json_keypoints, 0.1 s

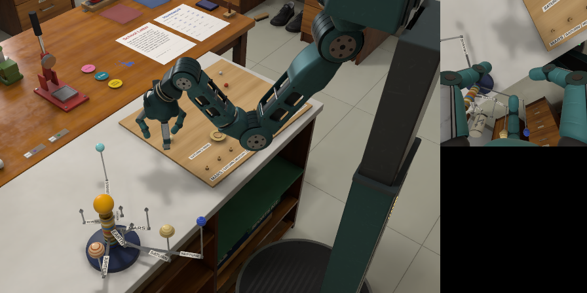R 441 224 237, 1 1 -100, -97 -26 -1, 63, tips 0 -49 152, 31 18 142, -31 18 142. Base. Camera -211 1015 1167, 37 -62 -69, -85 -52 2
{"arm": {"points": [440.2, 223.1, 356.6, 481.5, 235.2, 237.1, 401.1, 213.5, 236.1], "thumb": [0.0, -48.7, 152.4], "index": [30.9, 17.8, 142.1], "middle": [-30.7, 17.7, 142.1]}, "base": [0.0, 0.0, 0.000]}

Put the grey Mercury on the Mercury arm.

{"arm": {"points": [486.6, 192.2, 357.5, 519.9, 199.0, 238.2, 457.8, 188.0, 236.9], "thumb": [0.0, -36.7, 142.4], "index": [20.9, 12.8, 136.1], "middle": [-21.7, 12.7, 136.1]}}
